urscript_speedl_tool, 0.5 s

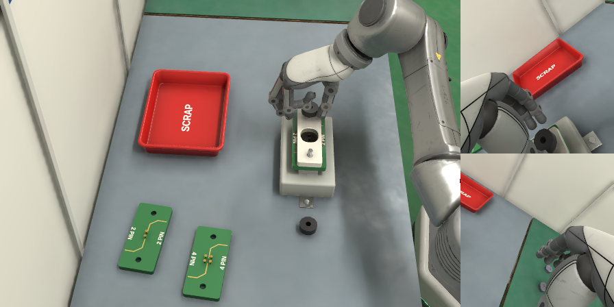R 284 659 1119, 0 100 0, -98 0 21, 104, tips 9 -10 133, 25 112 135, 7 113 135, -11 113 131. L 126 794 795, 1 100 0, 100 -1 -7, 37, tips 13 -20 135, 25 -72 135, 7 -73 135, -11 -44 71. Camera 883, 0 75 66, 100 0 0

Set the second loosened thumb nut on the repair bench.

speedl(in_tool([-0.003, -0.001, -0.001, 0.00, 0.00, 0.00]), a=5) # right
rq_move(0) # right
set_thumb([0.000, 0.000, 0.000]) # right
set_index([0.000, 0.000, 0.000]) # right
set_middle([0.000, 0.000, 0.000]) # right
set_ring([0.000, 0.000, 0.000]) # right
speedl(in_tool([0.007, 0.018, -0.001, 0.00, 0.00, 0.00]), a=5) # left
rq_move(185) # left
set_thumb([0.000, 0.000, 0.000]) # left
set_index([0.000, 0.000, 0.000]) # left
set_middle([0.000, 0.004, 0.000]) # left
set_ring([0.000, 0.000, 0.000]) # left
